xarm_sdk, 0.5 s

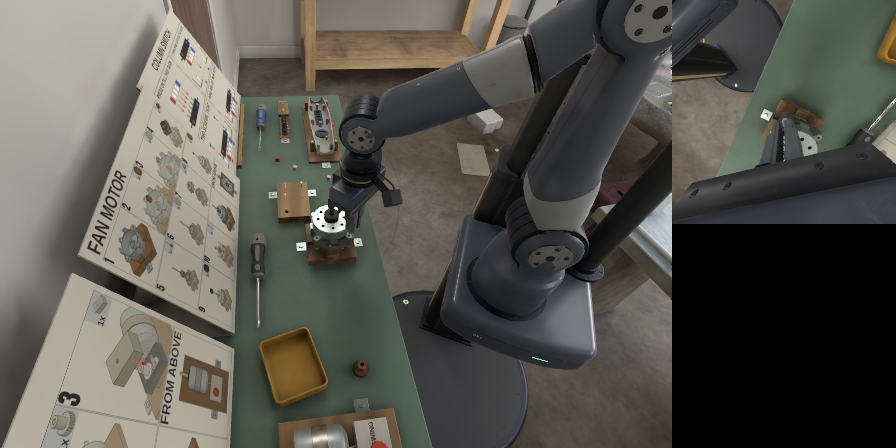R 117 -327 111, 0 1 -100, 96 -28 0, 5. Base. Camera 592 -210 652, -63 -20 -75, -36 93 5
arm.set_servo_cartesian([116.7, -327.1, 111.5, -179.7, -0.4, 73.8])
arm.set_gripper_position(42)
base.move(0.0, 0.0, 0.0)

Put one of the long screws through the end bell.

arm.set_servo_cartesian([116.4, -327.3, 98.1, -179.8, -0.4, 73.8])
arm.set_gripper_position(0)
base.move(0.2, 0.1, 0.0)
